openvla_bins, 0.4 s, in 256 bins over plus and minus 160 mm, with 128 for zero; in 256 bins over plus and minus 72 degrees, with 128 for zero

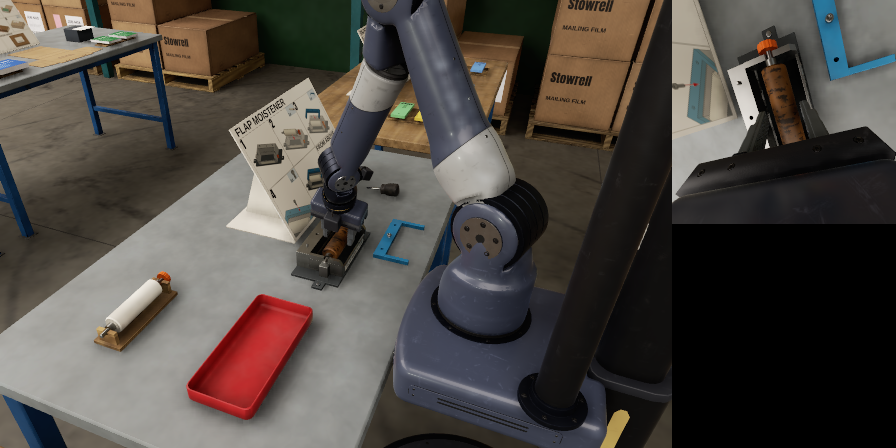R 7 25 1114, 0 57 82, 92 33 -23, 47. Base. Camera 684, 1 -84 -54

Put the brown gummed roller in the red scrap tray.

127 136 139 128 128 128 108 128 128 128
